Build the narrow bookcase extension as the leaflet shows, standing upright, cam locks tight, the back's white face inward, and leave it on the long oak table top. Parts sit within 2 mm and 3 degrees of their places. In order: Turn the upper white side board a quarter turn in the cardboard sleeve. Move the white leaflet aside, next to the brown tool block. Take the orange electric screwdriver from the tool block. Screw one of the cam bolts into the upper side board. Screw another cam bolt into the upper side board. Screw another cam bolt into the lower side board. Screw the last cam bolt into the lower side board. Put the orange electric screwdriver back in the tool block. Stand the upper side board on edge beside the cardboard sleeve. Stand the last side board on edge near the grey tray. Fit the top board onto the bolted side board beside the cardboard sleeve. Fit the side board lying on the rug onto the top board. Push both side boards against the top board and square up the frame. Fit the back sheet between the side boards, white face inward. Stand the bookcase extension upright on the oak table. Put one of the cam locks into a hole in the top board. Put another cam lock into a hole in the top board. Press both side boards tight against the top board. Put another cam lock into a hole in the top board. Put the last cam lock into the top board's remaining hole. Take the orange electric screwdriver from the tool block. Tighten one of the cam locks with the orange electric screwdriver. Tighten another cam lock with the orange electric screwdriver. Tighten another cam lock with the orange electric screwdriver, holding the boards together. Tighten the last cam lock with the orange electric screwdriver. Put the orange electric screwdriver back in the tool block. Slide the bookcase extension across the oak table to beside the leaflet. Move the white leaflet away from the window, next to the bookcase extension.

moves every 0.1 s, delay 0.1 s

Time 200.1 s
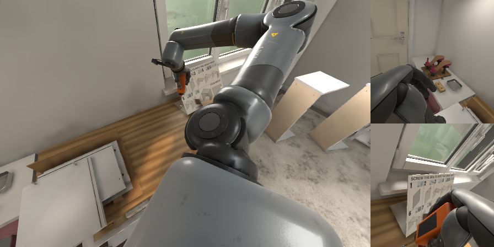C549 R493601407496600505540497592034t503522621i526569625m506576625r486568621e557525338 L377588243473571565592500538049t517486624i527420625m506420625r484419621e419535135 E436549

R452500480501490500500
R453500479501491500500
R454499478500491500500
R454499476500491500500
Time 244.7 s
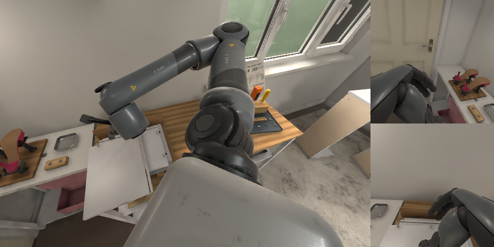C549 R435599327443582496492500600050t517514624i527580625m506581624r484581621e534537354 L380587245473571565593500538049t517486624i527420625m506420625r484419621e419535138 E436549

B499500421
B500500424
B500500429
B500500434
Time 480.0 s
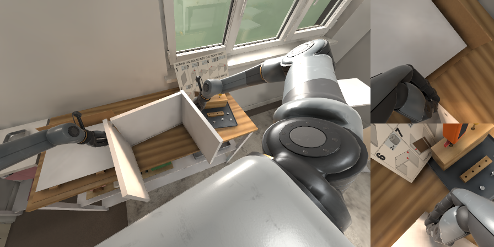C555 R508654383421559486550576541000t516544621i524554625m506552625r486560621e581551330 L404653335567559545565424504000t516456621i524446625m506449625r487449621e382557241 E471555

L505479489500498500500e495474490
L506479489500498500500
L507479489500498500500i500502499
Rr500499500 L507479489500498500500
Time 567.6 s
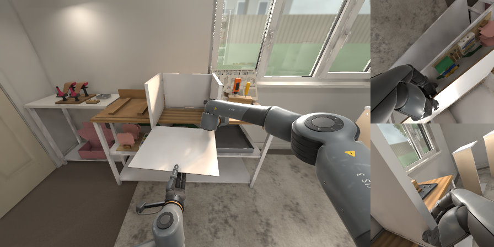C530 R550590422490547588599500512014t517531624i525561625m506560624r487557621e573544306 L492608343511462592498407462000t518455622i525439624m506439624r486441621e412621259 E501530

Lr499501500
Lr499502499
L502500501r499502499
L505500502502499500500r499502499
L507500503502498500500m500506498r499501500
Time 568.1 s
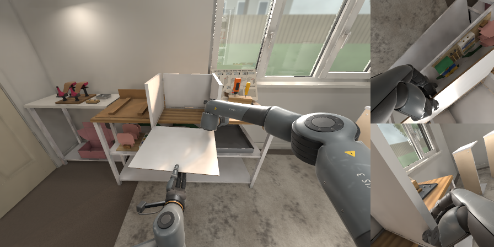C530 R550590422490547588599500512014t517531624i525561625m506560624r487557621e573544306 L493608343511462592498407462000t518455622i525439624m506439624r486441621e413621259 E501530

L507500503502498500500r499501500
L506500504501498500500r499501500
L506500504501498500500r499502499
L507500503502497500500r499502499
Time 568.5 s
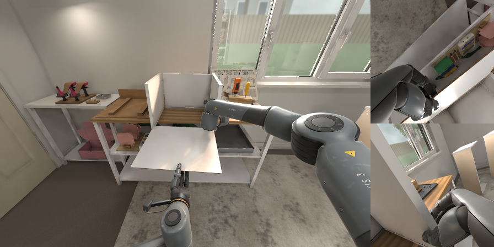C530 R550590422490547588599500512014t517531624i525561625m506560624r487557621e573544306 L496608345508462592500407462000t517455622i525439624m506438624r486440621e417623261 E501530

L507500503r499502499
L505500502502499500500r499501500
Lr499501500
Lr499501500
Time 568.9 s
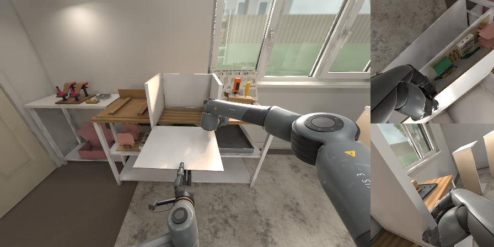C530 R550590422490547588599500512014t517531624i525561625m506560624r487557621e573544306 L498608346505462592501408462000t517455622i525439624m506438624r486440621e421624263 E501530

R500501499t501518494i499486495m500498499r500497499 Lr499502499
Lr499502499
Lr499502499
Lr499501500
L501500500r499501500
R499501499 L502500501501499500500r499501500
R498501500 L503500501r499501500
Lr499501500
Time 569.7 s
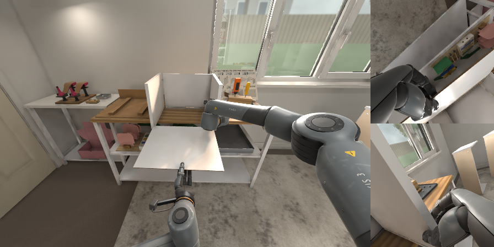C530 R550590422490547588599500512014t517531624i525561625m506561624r486557621e573544306 L498608346505462593501407462000t517455622i525439624m506438624r486440621e422624263 E501530

L500501500r499502499
R499501499 Lr499502499
Lr499502499
L500501500502500501500r499501500
Lr499501500
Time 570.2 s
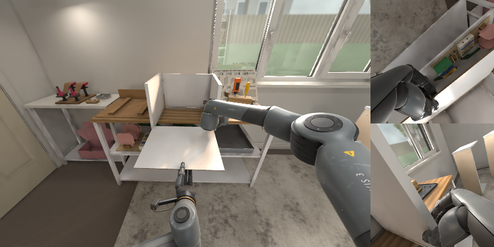C530 R550590422490547588599500512014t517531624i525561625m506561624r486557621e573544306 L499608346504463593501407462000t517455622i525439624m506438624r486440621e423624264 E501530

L500501500r499501500
Lr499501500
L500501499r499501500
Lr499502500
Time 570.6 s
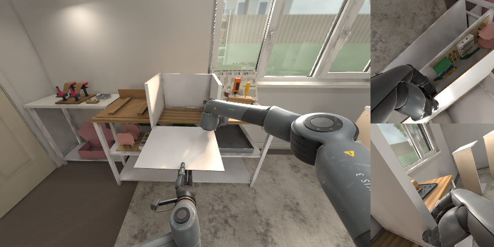C530 R550590422490547588599500512014t517531624i525561625m506561624r486557621e573544306 L499608346505462593502407462000t517455622i525439624m506438624r486440621e423624264 E501530

L499501500502500501500r499502499
Lr499502499
L500501500r499502499
Lr499501500
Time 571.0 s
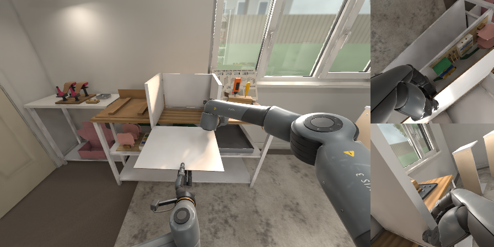C530 R550590422490547588599500512014t517531624i525561625m506561624r486557621e573544306 L499609346505462592503408462000t517455622i525439624m506439624r486441621e423624263 E501530

Lr499501500
R500501499500501500500 Lr499501500
Lr499501500
Lr499501500
Lr499502499
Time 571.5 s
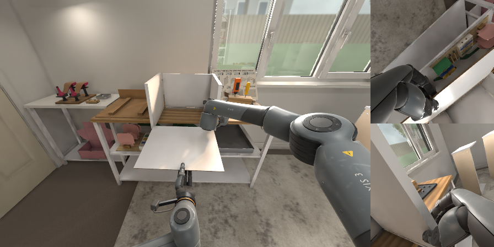C530 R550590422490547588599500511014t517531624i525561625m506561624r486558621e572544306 L499609346505462592502408462000t517455622i525439624m506439624r486440621e423624263 E501530

R498501500 Lr499502499
R496501500500501500500 Lr499502499
R496501500 Lr499501500
Lr499501500
Lr499501500
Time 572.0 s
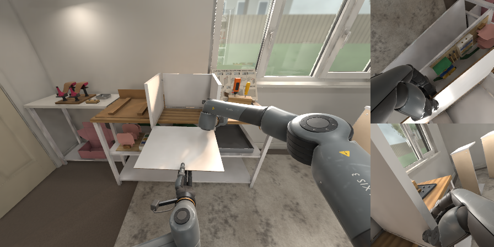C530 R549590422492547588600500510013t517531624i525561625m506561624r486558621e571545306 L499609346505462592502408462000t517455622i525439624m506439624r486441621e423624263 E501530

Lr499501500
Lr499501500
Lr499502499
Lr499502499
R498501499 L500499503501500500500r499502499
L499498507r499501500
L499498510r499501500
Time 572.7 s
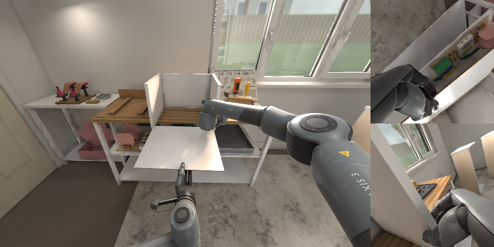C530 R549590422492547588600500510014t517531624i525561625m506561624r486558621e571545306 L499608347505462593502407462000t517455622i525439624m506439624r486441620e423624264 E501530

R498501500 L499498510501500500500r499501500
L499498512500500500500r499501500
L499498515499500501500r499501500
L500498521496500501500r499502499
